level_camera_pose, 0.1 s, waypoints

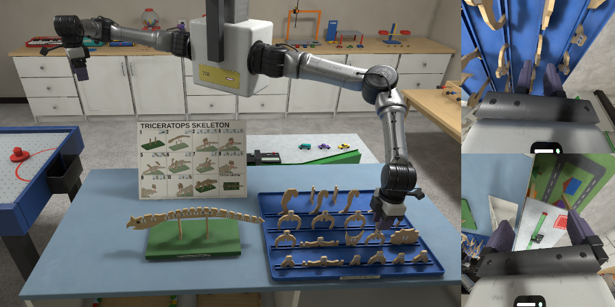R -580 394 1197, 0 100 0, -53 0 85, 94. L 472 702 713, 0 100 0, 5 0 -100, 24. Base. Camera 813, 0 53 84, 100 0 0
R355598549500600500447500585094 L618676428500600500505500400024 B500500500

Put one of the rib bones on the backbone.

L618677428500600500505500400024
